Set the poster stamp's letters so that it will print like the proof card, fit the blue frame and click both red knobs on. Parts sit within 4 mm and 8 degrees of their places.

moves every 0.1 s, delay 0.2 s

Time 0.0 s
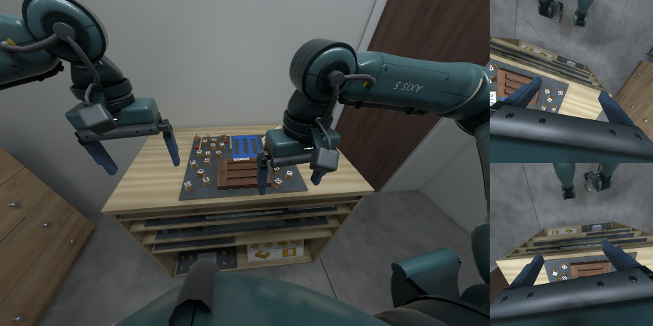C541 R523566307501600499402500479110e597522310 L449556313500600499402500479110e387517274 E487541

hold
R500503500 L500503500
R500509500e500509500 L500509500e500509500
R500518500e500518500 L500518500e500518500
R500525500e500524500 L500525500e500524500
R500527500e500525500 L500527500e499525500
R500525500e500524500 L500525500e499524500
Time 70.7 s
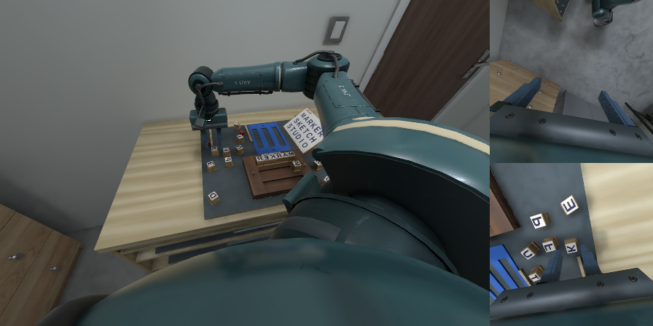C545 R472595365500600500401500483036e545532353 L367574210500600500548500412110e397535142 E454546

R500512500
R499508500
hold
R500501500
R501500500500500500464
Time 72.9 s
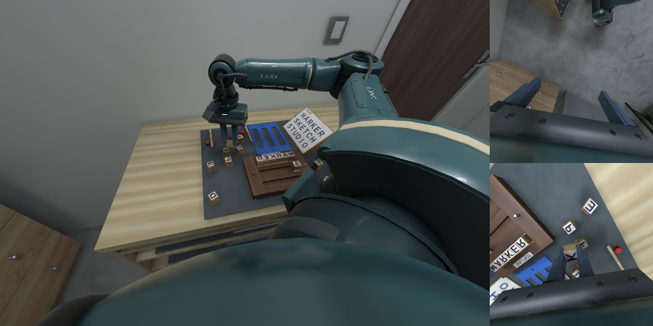C545 R491586358503600499404503529021e561531349 L367574210500600500548500412110e397535142 E454546

R562501475497543497500
R561502475496542497500
R556504476496540498500e547517452
R549507479497535498500e537519454
R533511486498524499500
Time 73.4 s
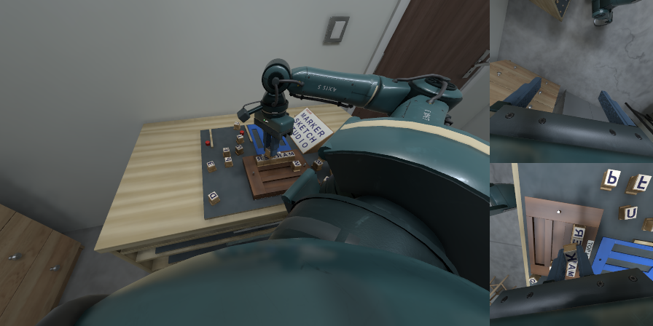C545 R523586345504600492451509587021e590537331 L367574210500600500548500412110e397535142 E454546

R518514493499512499500
R507512497499505499500
R502507500
R500503501
hold
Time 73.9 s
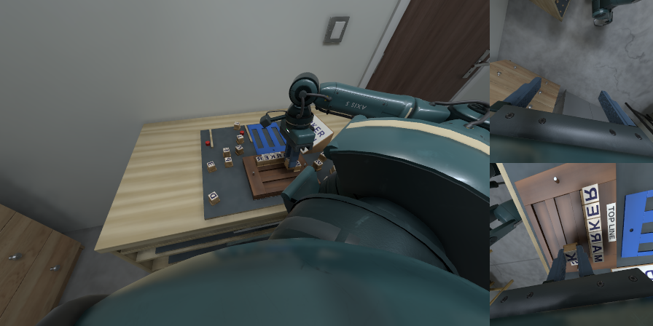C545 R535591339503599488480512597021e602543316 L367574210500600500548500412110e397535142 E454546

hold
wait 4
R501503500499500500500
R503506500
R502508501
R501507501
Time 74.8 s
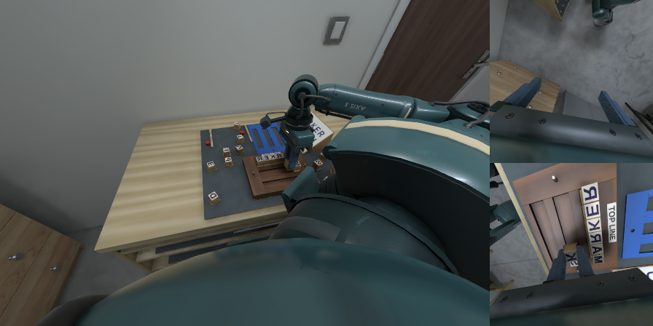C545 R535592340503599487480513597021e602543316 L367574210500600500548500412110e397535142 E454546

R500505501
R500503502
R499503501506500501500
R500504500510500502500
R502504500509500502500
